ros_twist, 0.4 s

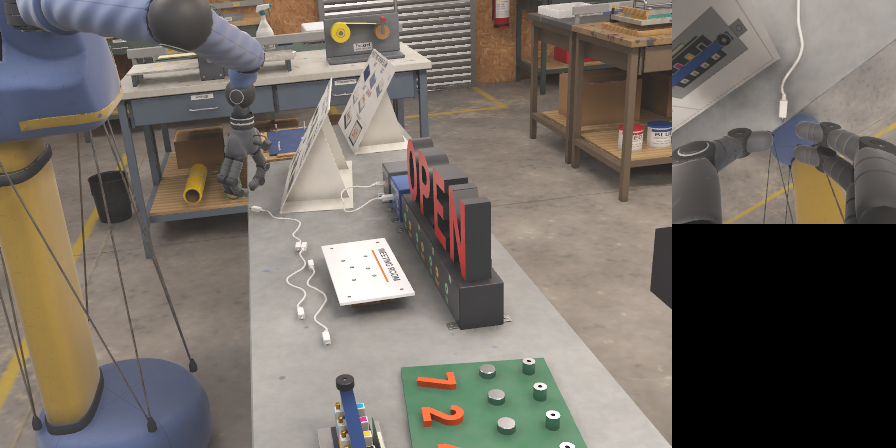R 506 -252 53, -6 6 -100, -68 -73 0, 24, tips 0 -24 158, 15 22 160, -15 23 160. Base. Camera 569 -2105 673, 8 93 -37, 99 -12 -8

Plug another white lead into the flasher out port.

twist: {linear: {x: 0.031, y: -0.024, z: -0.050}, angular: {x: 0.00, y: 0.00, z: 0.00}}
gripper: {position: 0.024}
thumb: {thumb_x: 0.000, thumb_y: 0.000, thumb_z: 0.000}
index: {index_x: 0.000, index_y: 0.000, index_z: 0.000}
middle: {middle_x: 0.000, middle_y: 0.000, middle_z: 0.000}
cmd_vel: {linear: {x: 0.000, y: 0.000}, angular: {z: 0.000}}
